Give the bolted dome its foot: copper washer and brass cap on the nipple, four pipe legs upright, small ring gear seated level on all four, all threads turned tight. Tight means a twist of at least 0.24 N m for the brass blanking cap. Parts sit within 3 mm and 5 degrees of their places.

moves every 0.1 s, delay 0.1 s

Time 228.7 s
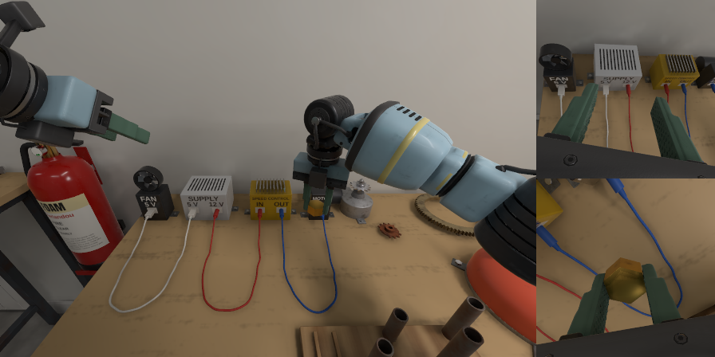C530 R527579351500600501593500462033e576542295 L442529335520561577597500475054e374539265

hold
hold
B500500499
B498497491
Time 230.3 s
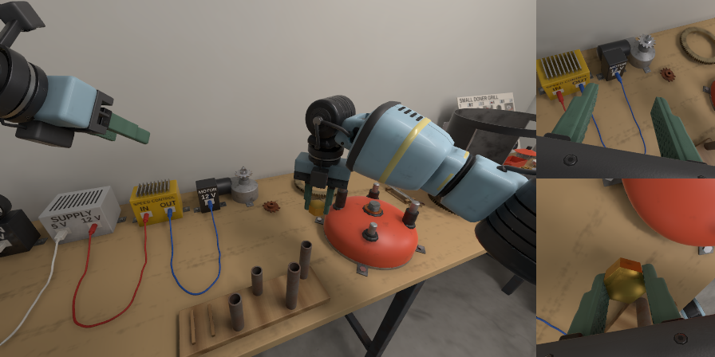C530 R527579351500600501593500462033e576542294 L442529335520561577597500475054e374539265

hold
hold
R511498502500498500500
R523497504501496500500
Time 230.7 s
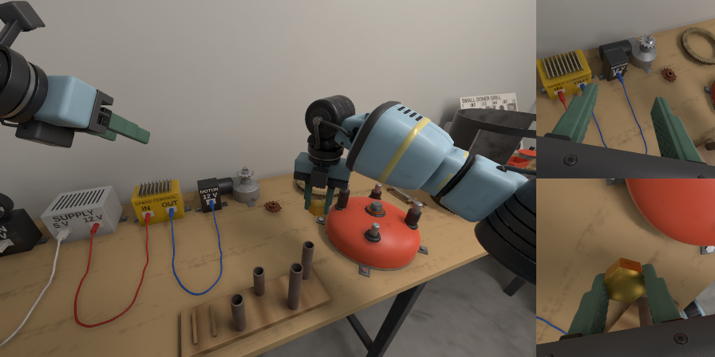C530 R527579351500600501593500462033e576542295 L442529335520561577597500475054e374539265

R537496506501494500500
R547494507500492500500
R551491508499492500500
R551488509499492500500
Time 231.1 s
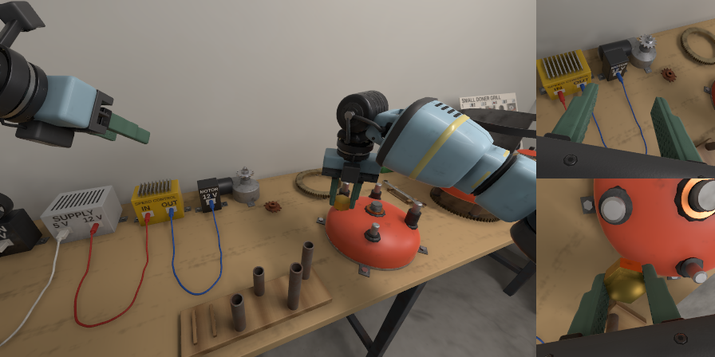C530 R545577354500600501596500472033e585541292 L442529335520561577597500475054e374539265

R549486511499492500500
R545488512500493500500
R531499509500495500500
R517508505500497499500
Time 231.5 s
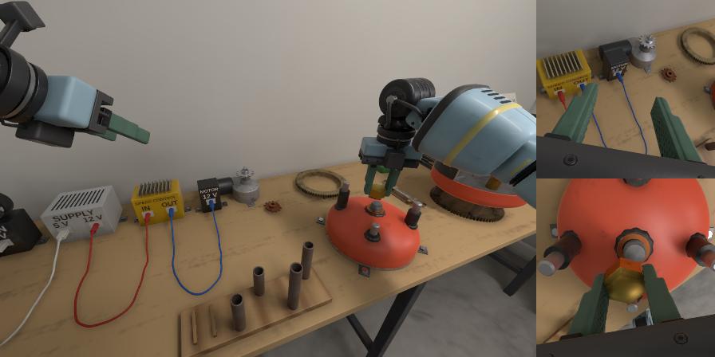C530 R565572359499600500599501483033e592538290 L442529335520561577597500475054e374539265

R507508502
R501503501
hold
hold
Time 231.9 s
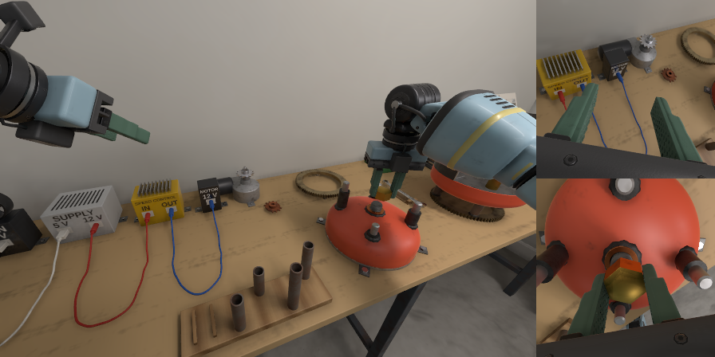C530 R568575360500600500599500485033e593539290 L442529335520561577597500475054e374539265

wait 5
R499501500
R498503500
R498505500
R499505500
